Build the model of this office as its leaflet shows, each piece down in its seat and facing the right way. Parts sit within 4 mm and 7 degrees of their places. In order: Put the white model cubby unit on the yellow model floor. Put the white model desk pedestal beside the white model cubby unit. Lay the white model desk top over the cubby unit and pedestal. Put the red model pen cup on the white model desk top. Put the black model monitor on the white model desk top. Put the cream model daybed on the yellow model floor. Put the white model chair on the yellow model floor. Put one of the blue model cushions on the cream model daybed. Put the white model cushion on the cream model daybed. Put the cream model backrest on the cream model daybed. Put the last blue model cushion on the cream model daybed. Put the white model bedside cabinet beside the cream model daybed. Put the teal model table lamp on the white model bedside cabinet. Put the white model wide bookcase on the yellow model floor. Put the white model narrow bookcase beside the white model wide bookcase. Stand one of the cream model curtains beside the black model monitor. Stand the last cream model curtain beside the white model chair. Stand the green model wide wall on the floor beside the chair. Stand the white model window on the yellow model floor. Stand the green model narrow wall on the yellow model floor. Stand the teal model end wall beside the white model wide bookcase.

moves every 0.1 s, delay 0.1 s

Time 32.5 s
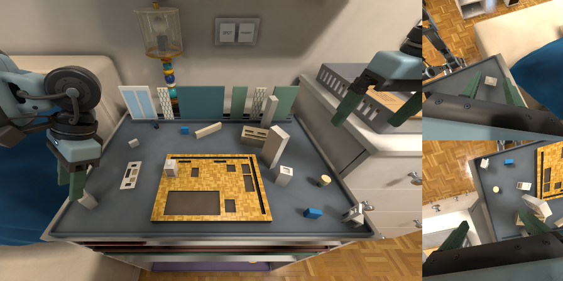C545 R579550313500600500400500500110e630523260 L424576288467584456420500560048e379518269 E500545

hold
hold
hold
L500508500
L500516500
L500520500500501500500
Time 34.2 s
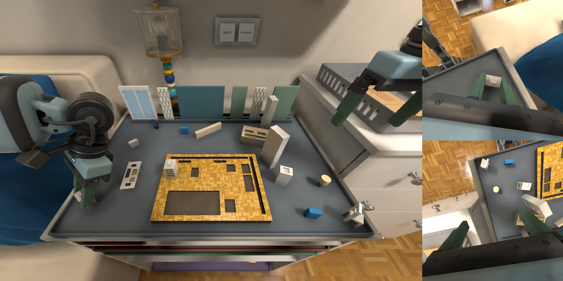C545 R579550313500600500400500500110e630523260 L424588289466583457422500562029e380522271 E500545

hold
L500500500500500500497
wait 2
L502493500500499499500
L506487501500495499500
L516486503500485499500
L527488505500474499500e508498507
L538487508501465499500e508498507
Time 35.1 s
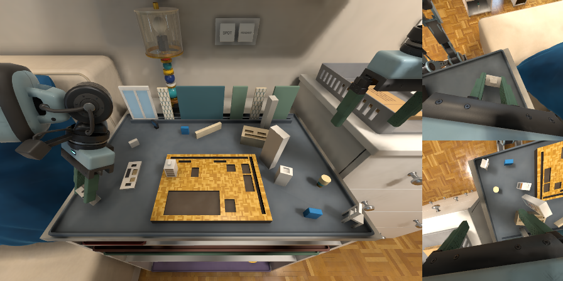C545 R579551313500600500400500500110e630523260 L431583290477584451410501544029e382520272 E500545

L544485510502459499500
L546483511502457498500
L547483513502456498500
L547483514502455499500
L546483514502456499500
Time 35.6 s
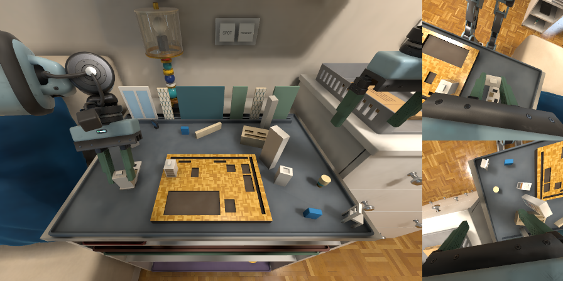C545 R579551313500600500400500500110e630523260 L456574296519586453406502466029e386515273 E500545

L546483515503456499500e502488496
L545484516503456500500
L544484516503456500500
L542485516502457500500
L535492513502464500500
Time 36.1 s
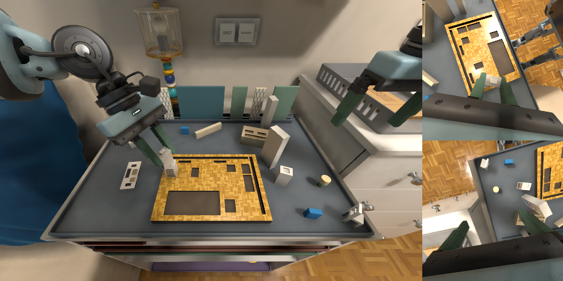C545 R579551313500600500400500500110e630523260 L480565305545588485461505408029e390504271 E500545

L527500511502471501500e519479500
L523506510501475501500e513497507
L516521507501482500500e505516514
L508536504501490500500e500527517
L503536501e499525514
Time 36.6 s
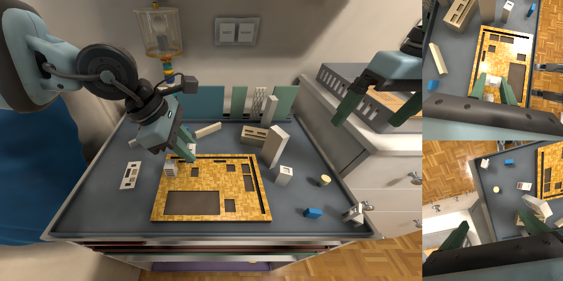C545 R579550313500600500400500500110e630523260 L490571309545589505498507400029e396502274 E500545

L501528500e499517509
L500515500e500510505
L500505500
hold
hold
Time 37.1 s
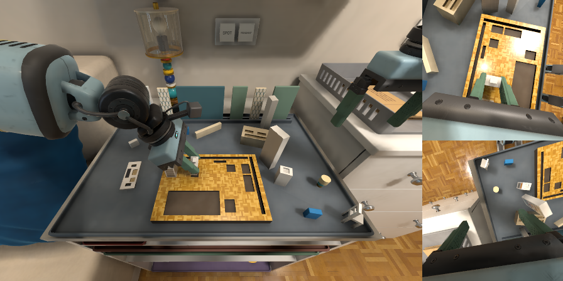C545 R579551313500600500400500500110e630523260 L491581309545589506500507400029e396510279 E500545

hold
L500502500
L500505500e500505502
L500506500e500507503
L500504500e500505502
L502502498e501504502
L503501497e500505502
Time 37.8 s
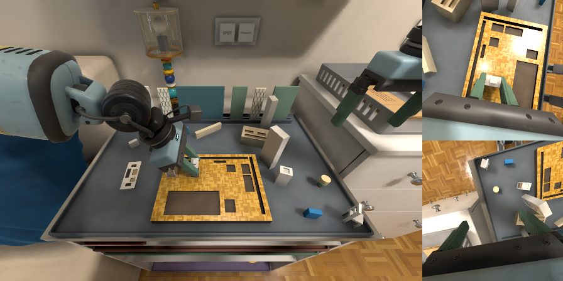C545 R579551313500600500400500500110e630523260 L491583309545589506499507400029e396512280 E500545

L502502498498499497500
L499501500496499495500
L499502501495500493500
L499502501495500494500
L499503501497500496500
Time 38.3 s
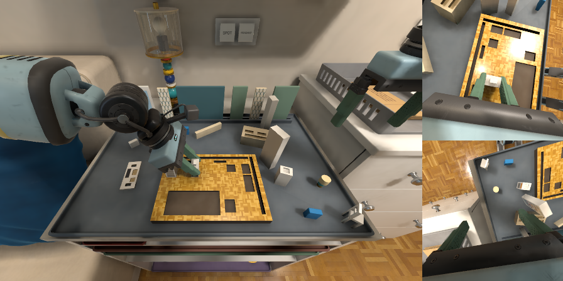C545 R579551313500600500400500500110e630523260 L491584309552586501501501400029e392518280 E500545

L499503500
hold
hold
hold
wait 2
L500501500500500501511
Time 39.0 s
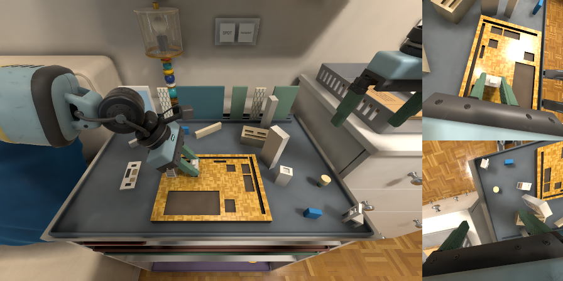C545 R579551313500600500400500500110e630523260 L491585309554584500500500400029e391520279 E500545

hold
hold
hold
L500494500
L500482500
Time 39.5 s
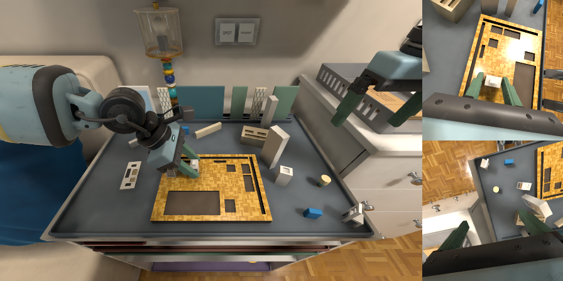C545 R579551313500600500400500500110e630523260 L491585309553585500500500400040e392519280 E500545

L498471500500501500500
L496466500500503501500
L488474500500511503500
L476492499501522506500e494508499
L465506499502531508516e493515501
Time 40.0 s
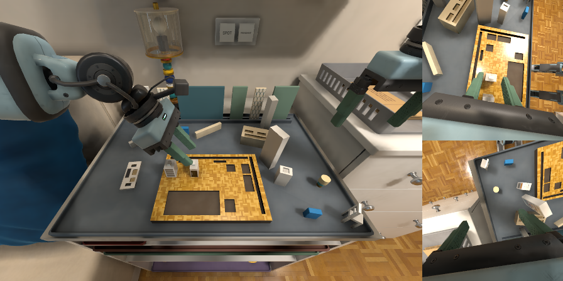C545 R579551313500600500400500500110e630523260 L487571309550586494488500401040e390515277 E500545

L458510499503536509500e496514502
L455510499505539510500
L454511500506540509500
L455511501508540508500
L455511502509540507500
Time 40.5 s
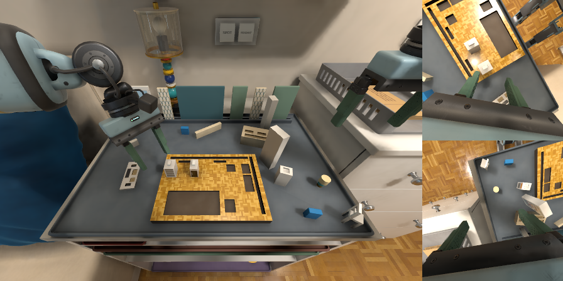C545 R579550313500600500400500500110e630523260 L461577308521594475422501437056e387521276 E500545

L456513503509539506500e490507494
L459517504509537505500e487510492
L470521503508528503500e487509491
L485522501504514501500e493509496
L495517500501505500500e498507500
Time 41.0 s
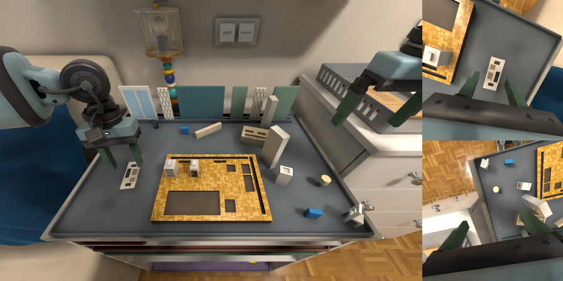C545 R579550313500600500400500500110e630523260 L443586310502598482401500488056e381525272 E500545

Le500504501
hold
hold
hold
hold
L500507500
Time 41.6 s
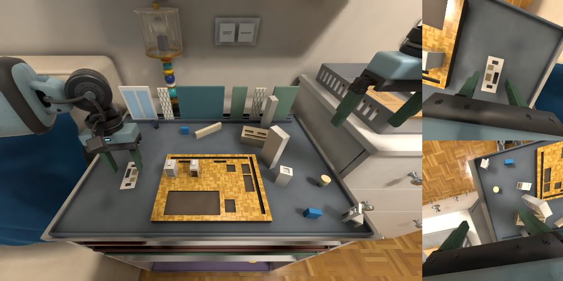C545 R579551313500600500400500500110e630523260 L443588310502598482401500489056e380526272 E500545

L500514500
L500515500
L500512500
L500507500
hold
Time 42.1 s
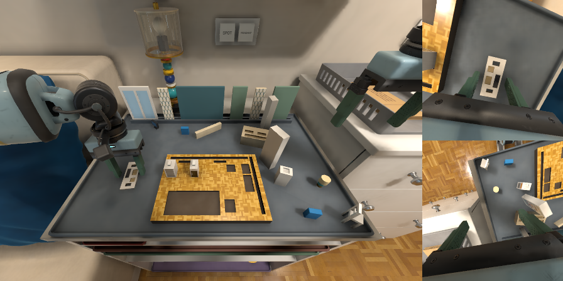C545 R579551313500600500400500500110e630523260 L443594310502598482401500489056e380528273 E500545

hold
L500500500500500500479
hold
hold
hold
hold
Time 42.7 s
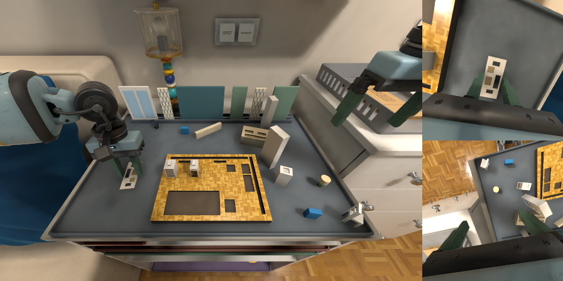C545 R579551313500600500400500500110e630523260 L443594310502598482401500489037e380528273 E500545

L500500500500500500496
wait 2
L500488500
L501474500500499500500
L507463500500491500500e502486498
L514459499499481499500e505485500
L522470498499470498500e505486500
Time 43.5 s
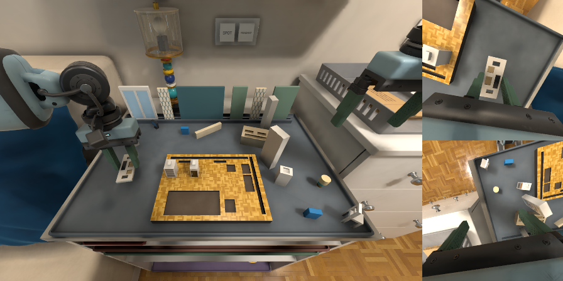C545 R579551313500600500400500500110e630523260 L445582310504598482402500480037e381524272 E500545

L528483498499461498500e505489501
L530490498498458497500e505490501
L530491499499457496500e505489500
L529491499500458496500e504489499
L529490500500458497500e506487500
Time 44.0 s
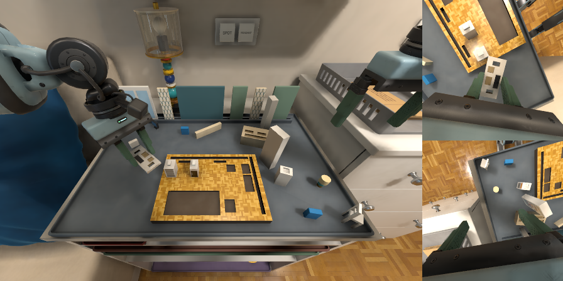C545 R579551313500600500400500500110e630523260 L462573309521597491448504415037e384516272 E500545

L528492500500459497500e509485501
L525496500501463497500e510485501
L516506500501475498500e507493502
L508515500500487499500
L502512500
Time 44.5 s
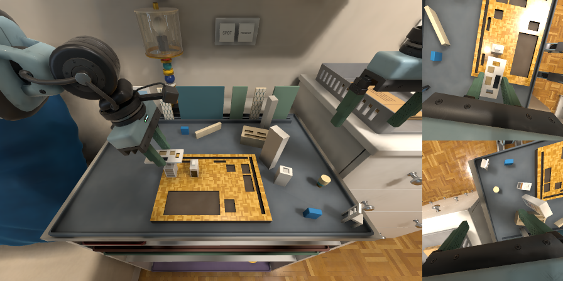C545 R579551313500600500400500500110e630523260 L472573309525597505499506400037e388511273 E500545

L500504500
hold
L500500500
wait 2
L509499499504499494500
L518497498507499489500
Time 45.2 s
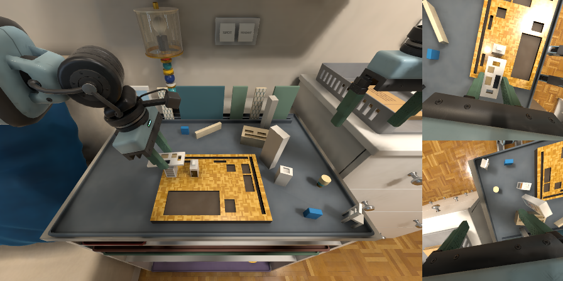C545 R579550313500600500400500500110e630523260 L473575309526596506501506400037e388512273 E500545

L518497498507499488500
L513500498505499491500
L507502499503499495500
L503503501
L503503502500500502500
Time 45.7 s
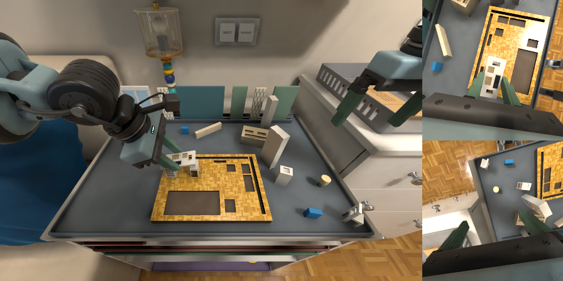C545 R579550313500600500400500500110e630523260 L480575308540590516505516401037e386513272 E500545

L504503503499500505500
L503503502497501507500
L500504501496501509500
L499504499497500509500
L500503498499500508500e513496507
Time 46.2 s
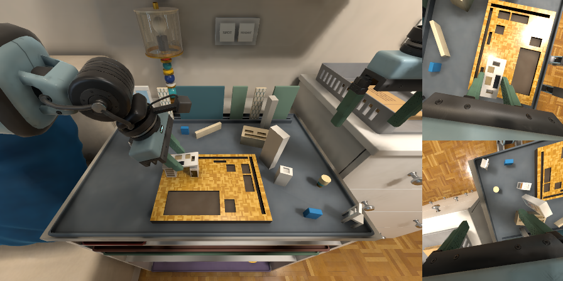C545 R579550313500600500400500500110e630523260 L481577309531594512502512401037e392511276 E500545

L500502499
L499501500500500502500
hold
hold
hold
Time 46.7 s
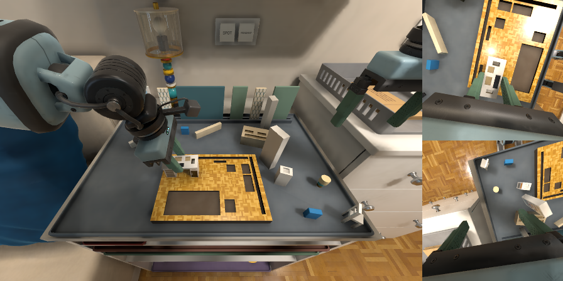C545 R579551313500600500400500500110e630523260 L481578309524596511502511401037e395509278 E500545

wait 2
L501501500
hold
L501501501500500501500
L501501502499500502500e503504504
L500502502496500503500e503516509
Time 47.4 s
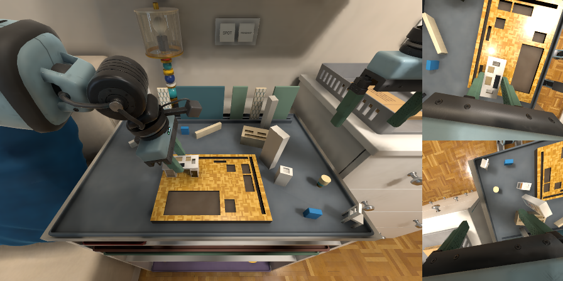C545 R579551313500600500400500500110e630523260 L481578309522597511501511401037e396510279 E500545

L500502501494500503500e501527512
L501503500494501503500e501541515
L499502500495500503500e501551515
L497502501e500540510
L498501501499499500500e499522503
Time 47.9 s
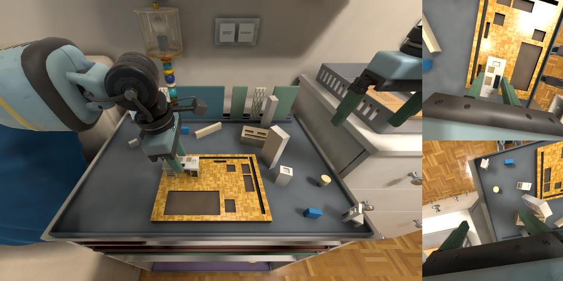C545 R579551313500600500400500500110e630523260 L481579309518598501501501400037e397527285 E500545

Le500507501
L499501501
hold
L499501500499500501500
hold
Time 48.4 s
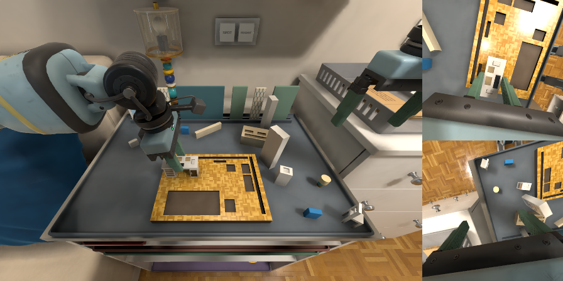C545 R579550313500600500400500500110e630523260 L480579309518598501501500400037e396532286 E500545

hold
L500501500500500500511
hold
hold
L500500500
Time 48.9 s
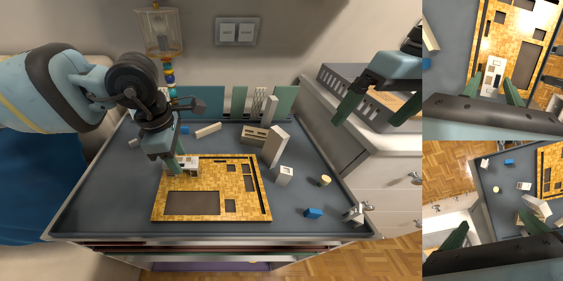C545 R579550313500600500400500500110e630523260 L480579309517598500501500400048e397532286 E500545

L500498500
Re500499500 L500489500e500488498
L498480503500498499500e498478495
L491479512500494497500e492483492
L482483522501490494532
L473484534501485491500
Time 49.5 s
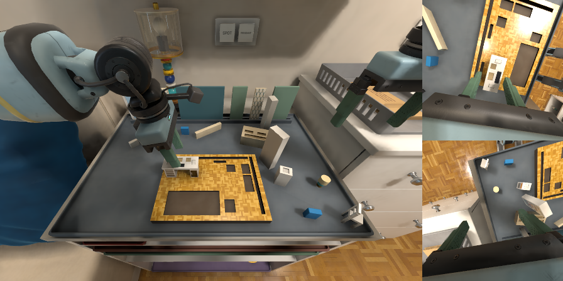C545 R579551313500600500400500500110e630523260 L479573311519598501505500400048e395526284 E500545

L468483542502481489500
L465483545503480488500e478506485
L464483546504480488500e480509486
L464484546505479489500e484507488
L463483547506479490500e488504490
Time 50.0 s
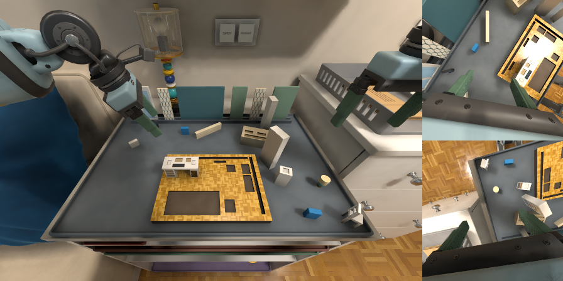C545 R579551313500600500400500500110e630523260 L462564333536592514538500407080e383528276 E500545

L464482547507480490500e491502492
L463482547508479490500e493502494
L462481547509479491500e496501497
L462483546509480492500e499501500
L464484544509481493500
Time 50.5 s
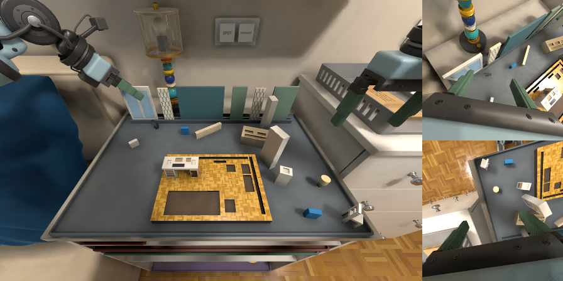C545 R579551313500600500400500500110e630523260 L441554359542581542571500429080e379529272 E500545

L469486539508483494500
L479497527506488496500
L488507515504493498500
L495508506
hold
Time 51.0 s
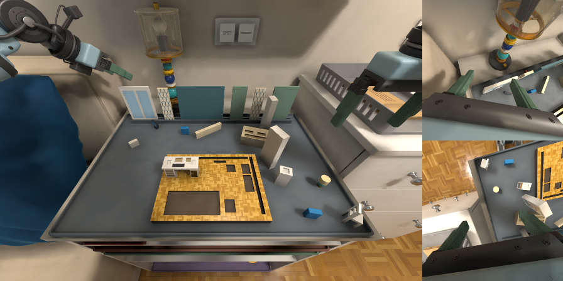C545 R579551313500600500400500500110e630523260 L427550376536571561587500450080e379530272 E500545

hold
hold
hold
hold
L499500488496501502465
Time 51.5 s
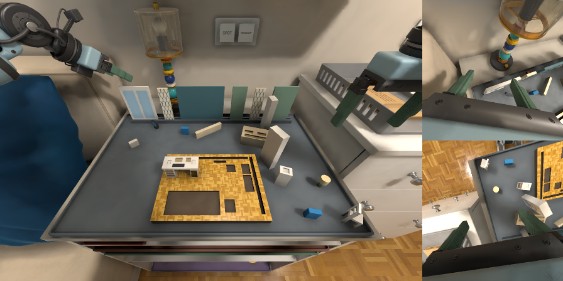C545 R579551313500600500400500500110e630523260 L427551377535571562587500450080e379530272 E500545

L498501473492502505500e493497493
L496501457488504508500
L495501445484506510500
L494500439482506512500e489489484
L493501437481506513500e491491486
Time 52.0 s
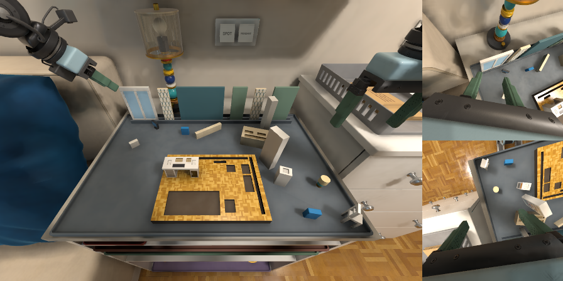C545 R579551313500600500400500500110e630523260 L425552356529585543583500444045e375527267 E500545

L493501437481507513500e493491488
L493499436481507513500e494489488
L493499439482506513500e495490489
L493499443484506513500e496492491
L495499457488504510500e497492492
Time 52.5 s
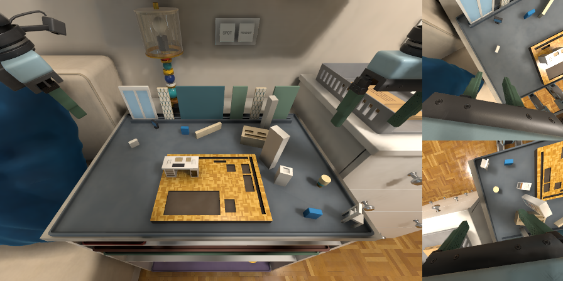C545 R579550313500600500400500500110e630523260 L421551323509599511576500435045e370522259 E500545

L496499471491503507500e499489493
L498500485
hold
hold
hold
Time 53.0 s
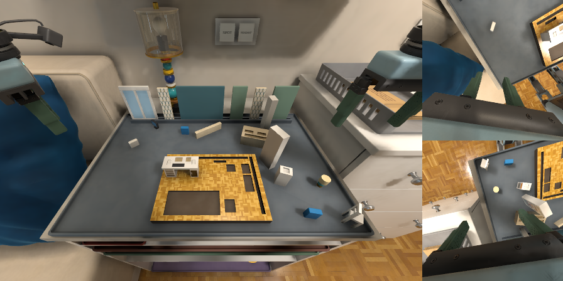C545 R579550313500600500400500500110e630523260 L419550312501600501574500432045e369519256 E500545

B504500500
B515500500
B525500500
B527500500
B516500500
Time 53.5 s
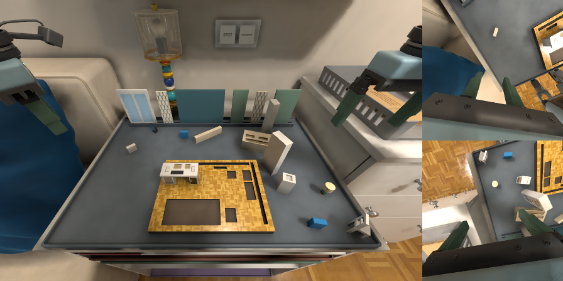C545 R579550313500600500400500500110e630523259 L419550312501600501574500432045e369519254 E500545

hold
hold
L500498497
hold
hold
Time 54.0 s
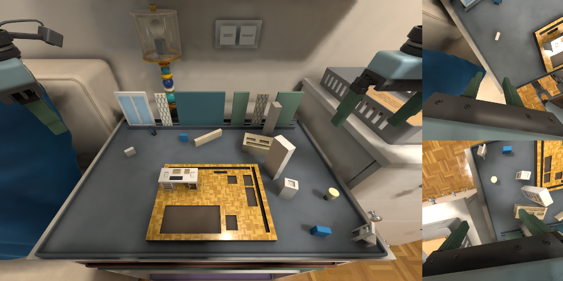C545 R579550313500600500400500500110e630523260 L419550312501600501574500432045e369519256 E500545

hold
hold
hold
hold
R489500504496507500460e492490507
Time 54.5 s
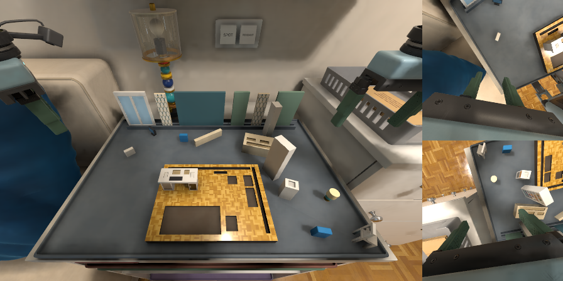C545 R579550313500600500400500500110e630523260 L419550312501600500574500432045e369519256 E500545

R476500508492515501460e481486519
R461500514488524502460e470487530
R450501518485531504460e462490536
R444501520484534506460e460495535
R442501520484534509468e463500530
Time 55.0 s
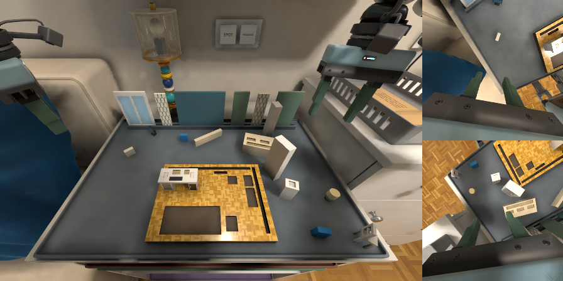C545 R561551319492598481408500540051e618517272 L419550312501600500574500432045e369519256 E500545

R441500521486534511500e467504525
R439500523487535513500e472507520
R440500525489536514500e479510515
R440499527491536516500e484514513
R442499529494534516500e488515510
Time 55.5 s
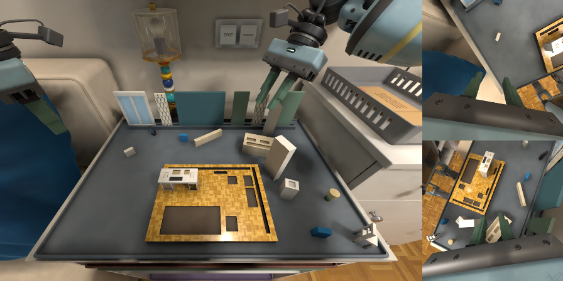C545 R525551333451584476458501591026e598521286 L419550312501600500574500432045e369519256 E500545

R446500532496531516500e489513508
R457503537498524513500e483508509
R468506541500517509500e477508510
R477507542501511506500
R485509540501507504500
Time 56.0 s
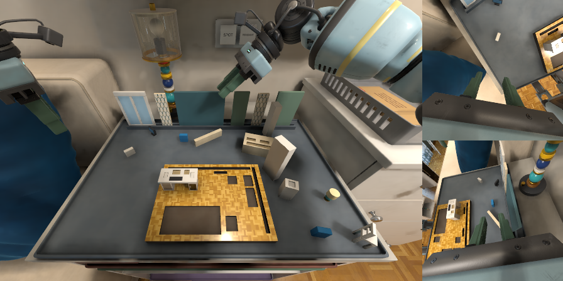C545 R504553350431572496495501600026e590525291 L419550312501600501574500432045e369519256 E500545

R490508534501504502500
R493505525501502501500
R497502513
hold
hold
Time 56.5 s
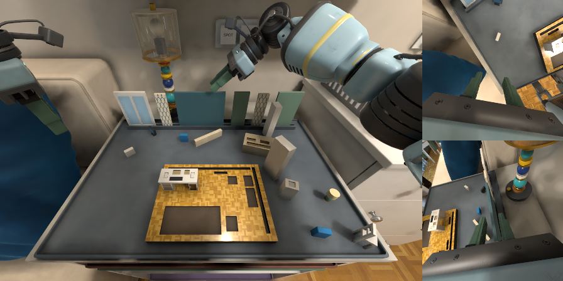C545 R500556363428570500500501600026e573529295 L419551312501600500574500432045e369519256 E500545

hold
hold
R500509500
R500518499
R500521499
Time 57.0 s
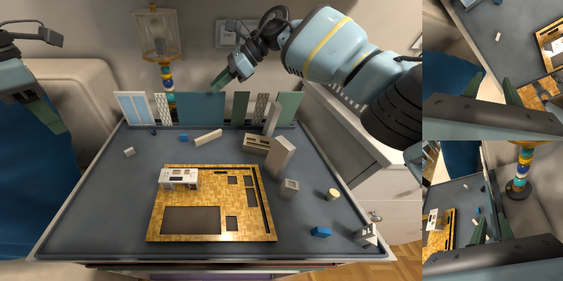C545 R500560363429570500500501600026e575531295 L419551312501600500574500432045e369519256 E500545

R500517499
R500510500501500500500
hold
hold
R500500500500500500480
